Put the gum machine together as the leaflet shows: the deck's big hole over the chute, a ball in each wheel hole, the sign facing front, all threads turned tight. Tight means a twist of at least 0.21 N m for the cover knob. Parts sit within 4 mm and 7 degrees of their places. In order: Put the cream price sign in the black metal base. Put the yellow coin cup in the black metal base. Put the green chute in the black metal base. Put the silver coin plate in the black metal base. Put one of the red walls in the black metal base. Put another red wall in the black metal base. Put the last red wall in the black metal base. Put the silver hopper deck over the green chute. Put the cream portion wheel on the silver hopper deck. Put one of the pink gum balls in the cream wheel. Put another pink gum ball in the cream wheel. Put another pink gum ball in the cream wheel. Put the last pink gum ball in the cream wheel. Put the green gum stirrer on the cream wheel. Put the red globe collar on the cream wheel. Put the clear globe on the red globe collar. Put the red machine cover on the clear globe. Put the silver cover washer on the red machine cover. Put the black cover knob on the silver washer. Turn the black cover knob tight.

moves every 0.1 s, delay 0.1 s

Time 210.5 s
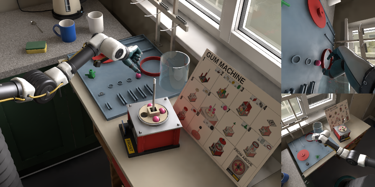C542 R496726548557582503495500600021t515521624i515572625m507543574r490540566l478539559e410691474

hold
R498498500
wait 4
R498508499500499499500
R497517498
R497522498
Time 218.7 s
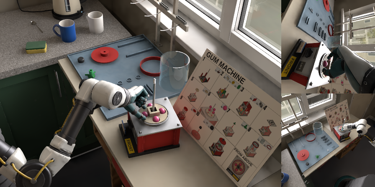C542 R501708460558582498503501600021t515523624i515575626m506543574r490540565l479539559e423704390

R488480500t499494501i499501500m500500502r500500502l500500502
R491485501m500500502r500500502l500500502
R496493501r500500502
Rm500500501r500500501l500499501
Rl500499501
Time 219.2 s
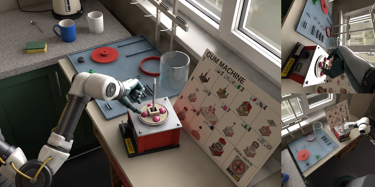C542 R497701460558581498503501600020t515522624i515572625m507543573r490540565l479540559e424702388

hold
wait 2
Rt500497501i501505502m499500504
Rt500487502i502514503m499505523
Rt501480501i505524501m498528544
Rt501472498i505526498m499552545
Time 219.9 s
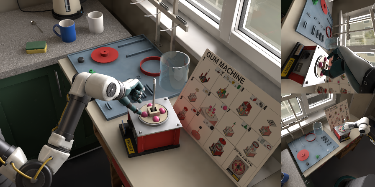C542 R497701460558581498503501600029t514517626i516578627m506543581r490540566l479539560e424702389

Rt501479497i506519497m500551528
Rt500486497i505510497m503533508
Rm502517500
Rm501510499
Rt500502501i500501500m500502500
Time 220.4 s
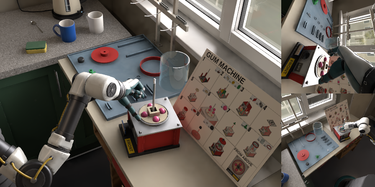C542 R497701460558581498503501600096t515488623i523602625m506600626r490540566l479539560e424702389

R495496508500502503500t500516502i500491500m500489500
R488492519501503506500t500511501m500488500
R480492533502505511500t500512500i500490499m500489499
R475495543503506514500t500506500i500491499m500489500
R471500550503507517500i500489500m500488500
